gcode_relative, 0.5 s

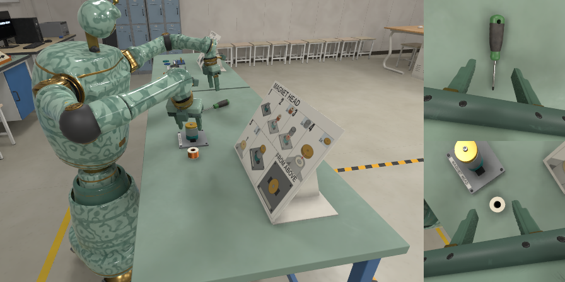R 509 -124 136, 2 44 -90, 100 -4 0, 58. L 510 396 118, 12 5 -99, 59 -81 3, 61. Base. Camera 738 -954 540, -16 86 -48, 99 17 -2

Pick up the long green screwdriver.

T1 G91 G1 X0.6 Y-5.2 Z79.2 A0.1 B-0.2 C-0.1 S55.3
T2 G91 G1 X1.0 Y-1.7 Z-28.4 A-2.2 B6.6 C9.6 S56.0
